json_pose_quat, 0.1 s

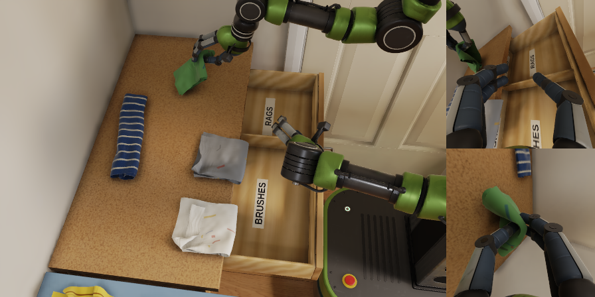R 674 -228 872, 81 0 -58, 58 0 81, 0, tips 0 -8 147, 12 5 148, -12 7 148. L 413 -52 810, 33 -85 -41, -77 1 -64, 40, tips 0 29 145, 12 -28 147, -12 -28 146. Base. Camera 464 633 1697, 10 -56 -82, -99 -14 -3
{"right": {"position": [0.674, -0.228, 0.872], "rotation": [0.323, 0.629, 0.628, 0.325], "gripper": 0.000, "thumb": [0.000, -0.008, 0.147], "index": [0.012, 0.005, 0.148], "middle": [-0.012, 0.007, 0.148]}, "left": {"position": [0.413, -0.052, 0.810], "rotation": [0.112, 0.462, -0.701, 0.532], "gripper": 0.040, "thumb": [0.000, 0.029, 0.145], "index": [0.012, -0.028, 0.147], "middle": [-0.012, -0.028, 0.146]}, "base": [0.000, 0.000, 0.000]}

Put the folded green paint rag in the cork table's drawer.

{"right": {"position": [0.657, -0.231, 0.865], "rotation": [0.325, 0.628, 0.627, 0.328], "thumb": [0.000, 0.017, 0.133], "index": [0.012, -0.016, 0.138], "middle": [-0.012, -0.012, 0.138]}, "left": {"thumb": [0.000, 0.030, 0.145], "index": [0.012, -0.028, 0.146], "middle": [-0.012, -0.029, 0.146]}}
